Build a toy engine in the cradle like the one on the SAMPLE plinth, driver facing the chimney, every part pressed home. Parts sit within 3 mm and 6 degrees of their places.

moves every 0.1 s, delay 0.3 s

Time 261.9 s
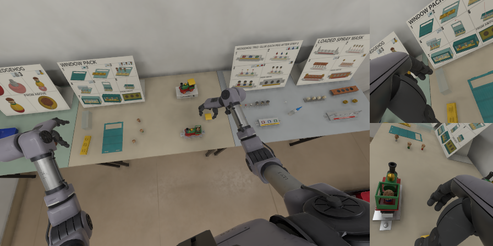C569 R534697339495597477405503531060t515509625i524584626m505584625r489540566l473538560e574643266 L362658296500600500537500407096t515512623i526394624m505394625r484394622l460398603e412635209

R506519509510482501500
R503515504506490501500
R501509502502496500500
hold
hold
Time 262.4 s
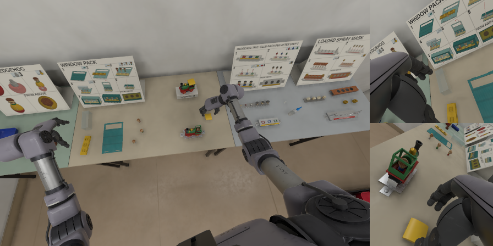C569 R538705345500600498400500490060t515509625i524584626m505584625r489540566l473538560e570639274 L362658296500600500537500407096t515512623i526394624m505394625r484394622l460398603e412635209

hold
hold
hold
hold
R501508499
R501516499500501501500t500503500i500497500m500496501
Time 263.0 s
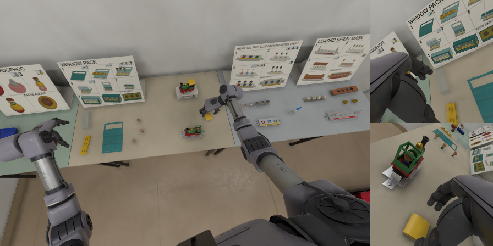C569 R539707346500600500401500487060t515509625i524584626m505584625r489540566l473538560e569638275 L362658296500600500537500407096t515512623i526394624m505394625r484394622l460398603e412635209

R501518499t500504500i500496500m500495501
R501515500i500496500m500495500
R500512500t500504500i500495500m500494500
R499509500t500504500i500495500m500494500
R500505500t499504500i500495500m500494500
